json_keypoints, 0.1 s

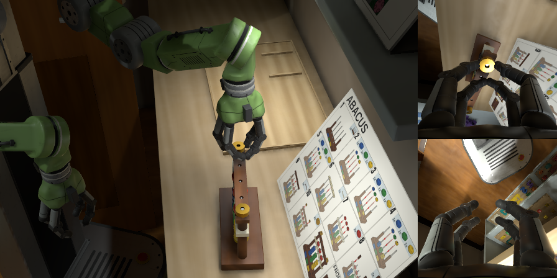R 168 -186 42, 0 0 -100, 46 89 0, 30, tips 18 -23 146, 18 23 147, -18 23 147, -18 -23 147. L 510 -8 179, 5 -7 -100, 81 58 0, 21, tips 18 18 146, 18 -19 147, -18 -6 146, -18 5 146. Base. Camera 721 -855 982, -24 71 -66, 96 29 -4
{"right": {"points": [168.0, -185.5, 162.2, 156.8, -207.6, 42.2, 179.4, -163.5, 42.2], "thumb": [18.4, -22.9, 146.4], "index": [18.4, 22.7, 146.7], "middle": [-18.4, 22.7, 146.7], "ring": [-18.4, -22.8, 146.7]}, "left": {"points": [503.4, 0.5, 298.7, 526.5, 3.7, 179.2, 493.0, -20.3, 179.2], "thumb": [18.5, 17.8, 145.9], "index": [18.4, -19.3, 146.7], "middle": [-18.4, -5.9, 145.6], "ring": [-18.4, 5.0, 145.7]}, "base": [0.0, 0.0, 0.000]}

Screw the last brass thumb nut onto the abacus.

{"right": {"points": [168.0, -185.7, 162.2, 156.6, -208.0, 42.2, 179.5, -163.4, 42.2], "thumb": [18.4, -23.4, 146.7], "index": [18.4, 23.4, 146.9], "middle": [-18.4, 23.4, 146.9], "ring": [-18.4, -23.4, 146.9]}, "left": {"points": [502.6, 0.4, 299.2, 519.9, -0.6, 179.7, 497.9, -16.2, 179.7], "thumb": [18.5, 14.9, 144.9], "index": [18.4, -15.3, 145.7], "middle": [-18.4, -1.9, 143.6], "ring": [-18.4, 1.0, 143.7]}, "base": [-0.1, 0.0, 0.000]}
